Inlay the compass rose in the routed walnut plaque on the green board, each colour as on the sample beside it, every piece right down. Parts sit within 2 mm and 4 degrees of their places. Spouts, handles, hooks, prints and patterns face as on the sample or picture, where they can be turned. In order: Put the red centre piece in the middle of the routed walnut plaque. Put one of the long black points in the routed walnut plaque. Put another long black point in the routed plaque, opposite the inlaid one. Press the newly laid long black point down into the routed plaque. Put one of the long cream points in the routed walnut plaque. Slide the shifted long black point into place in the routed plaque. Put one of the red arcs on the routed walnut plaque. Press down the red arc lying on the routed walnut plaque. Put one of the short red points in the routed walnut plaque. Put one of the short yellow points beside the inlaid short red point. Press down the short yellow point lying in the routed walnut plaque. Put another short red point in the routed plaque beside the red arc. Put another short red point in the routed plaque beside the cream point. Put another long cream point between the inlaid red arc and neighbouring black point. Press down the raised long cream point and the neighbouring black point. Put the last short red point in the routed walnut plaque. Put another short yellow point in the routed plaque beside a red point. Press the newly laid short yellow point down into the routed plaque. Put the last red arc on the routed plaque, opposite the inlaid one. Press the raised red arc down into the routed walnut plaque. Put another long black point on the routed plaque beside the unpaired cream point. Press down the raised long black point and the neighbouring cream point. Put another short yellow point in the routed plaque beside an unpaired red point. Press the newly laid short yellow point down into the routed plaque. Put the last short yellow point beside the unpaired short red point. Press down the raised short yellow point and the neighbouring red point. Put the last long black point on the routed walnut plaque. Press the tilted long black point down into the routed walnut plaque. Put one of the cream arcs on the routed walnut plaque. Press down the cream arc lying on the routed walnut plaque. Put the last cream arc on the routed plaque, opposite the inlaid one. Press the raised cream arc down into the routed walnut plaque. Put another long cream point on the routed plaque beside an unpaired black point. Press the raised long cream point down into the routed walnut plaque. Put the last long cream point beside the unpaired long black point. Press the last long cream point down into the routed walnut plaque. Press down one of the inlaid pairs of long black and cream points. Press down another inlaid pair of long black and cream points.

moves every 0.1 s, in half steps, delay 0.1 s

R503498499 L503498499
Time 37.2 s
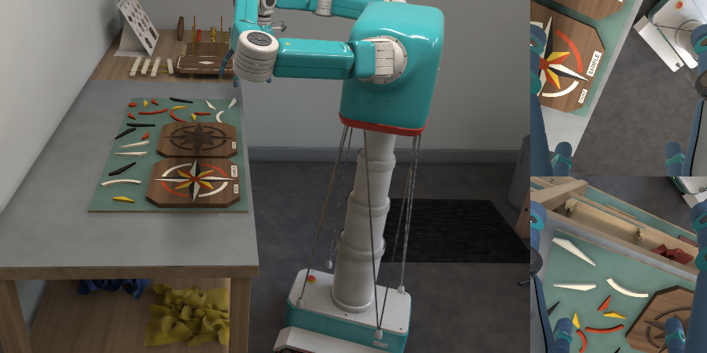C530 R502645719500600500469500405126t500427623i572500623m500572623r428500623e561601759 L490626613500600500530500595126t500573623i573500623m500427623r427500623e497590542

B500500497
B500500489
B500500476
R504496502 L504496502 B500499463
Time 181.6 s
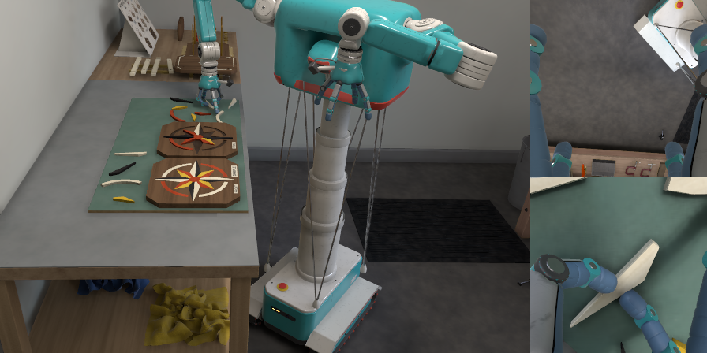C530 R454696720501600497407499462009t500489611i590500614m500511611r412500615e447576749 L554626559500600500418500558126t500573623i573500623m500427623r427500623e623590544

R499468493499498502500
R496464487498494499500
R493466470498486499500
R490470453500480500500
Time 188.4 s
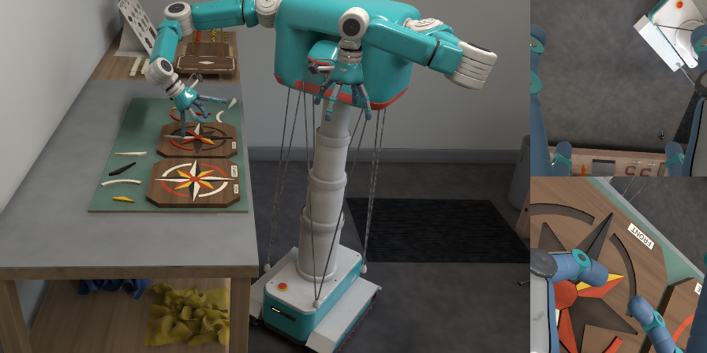C530 R459675639569573499499500400026t500481611i593500611m500520611r405500610e430612707 L553626559500600500418500558126t500573623i573500623m500427623r427500623e623590544

R503510504499500497500r499500499
R505514503500500496500r498500499
R505520503501500494500r498500498
hold
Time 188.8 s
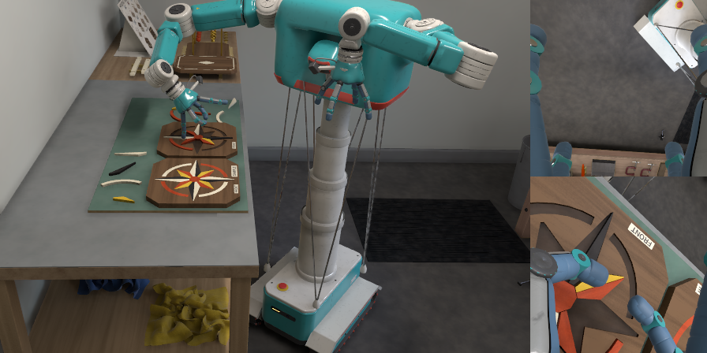C530 R459676639569572499499499400026t500481611i593500611m500520611r404500609e430613707 L554626559499600500418500558126t500573623i573500623m500427623r427500623e623590544

hold
hold
hold
R500506504500498491500
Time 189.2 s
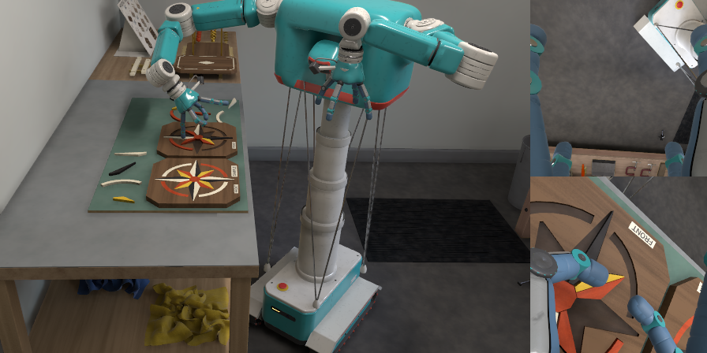C530 R459676638567574498498500400026t500481611i593500611m500520611r404500609e430613707 L554626559499600500418500558126t500573623i573500623m500427623r427500623e623590544

R493496505501498494500
R477490506
R468490506
R479496505499500497500
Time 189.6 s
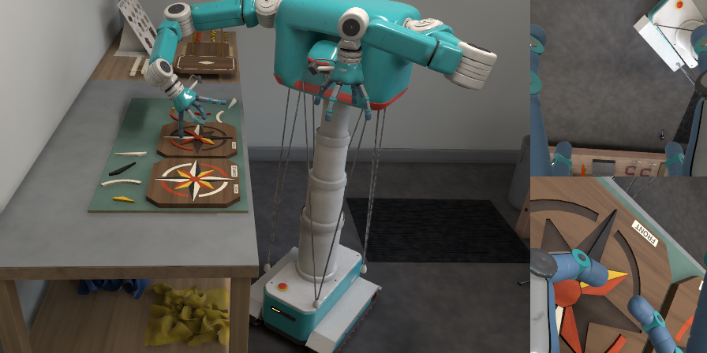C530 R456676639568573499499500400026t500481611i593500611m500520611r403500608e430612707 L553626559500600500418500558126t500573623i573500623m500427623r427500623e623590544

R492506503r500500501
R500510500499500497500
R504510502
R505518503500500496500r499500499
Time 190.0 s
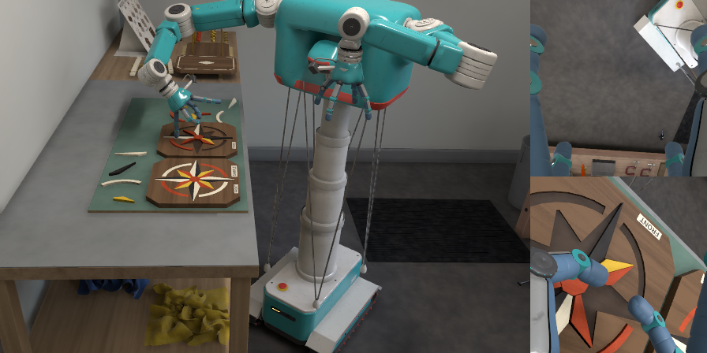C530 R454676639569572499498500400026t500481611i593500611m500520611r403500608e430613707 L554626559499600500418500558126t500573623i573500623m500427623r427500623e623590544

R505522503500500491500r499500500
R505524503r500500501
R504524504500498491500r501500500
hold
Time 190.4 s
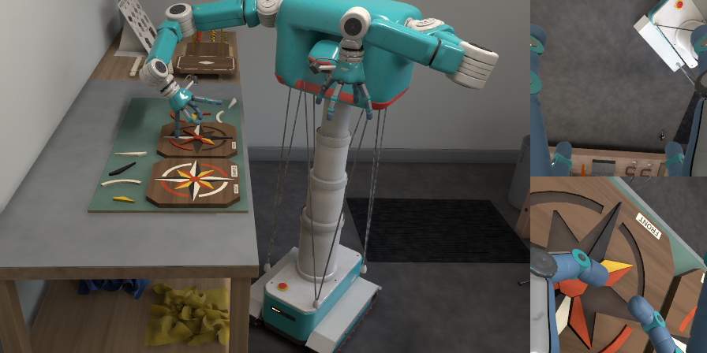C530 R454676639568573498497499400026t500481611i593500611m500520611r402500606e430613707 L554626559499600500418499558126t500573623i573500623m500427623r427500623e623590544

Rr501500501
R503516504
R501504503501498489500
R497492505502498492500e499496497
